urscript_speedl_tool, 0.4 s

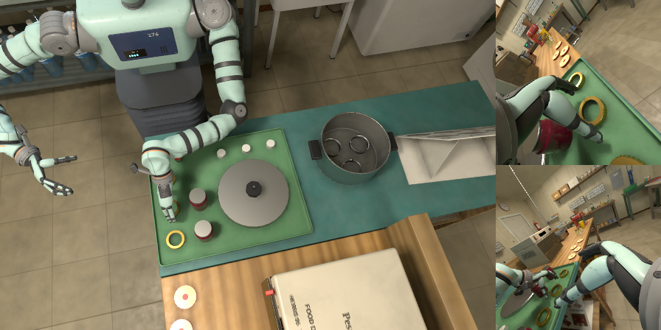R -477 894 345, 96 28 6, 6 0 -100, 81, tips 13 -10 103, 18 89 104, 3 90 105. L -222 1039 297, 0 100 0, -26 0 97, 81, tips 13 10 103, 18 -89 104, 3 -90 105. Base. Camera 1085, 3 92 39, 100 -3 0

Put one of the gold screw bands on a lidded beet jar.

speedl(in_tool([0.000, 0.000, 0.000, 0.00, 0.00, 0.00]), a=5) # right
rq_move(0) # right
set_thumb([0.000, 0.000, 0.000]) # right
set_index([0.000, 0.000, 0.000]) # right
set_middle([0.000, 0.000, 0.000]) # right
speedl(in_tool([0.001, -0.001, 0.063, 0.00, 0.00, 0.01]), a=5) # left
rq_move(36) # left
set_thumb([0.000, -0.018, 0.001]) # left
set_index([0.000, 0.020, 0.001]) # left
set_middle([0.000, 0.022, 0.000]) # left
set_base([0.000, 0.000, 0.000])
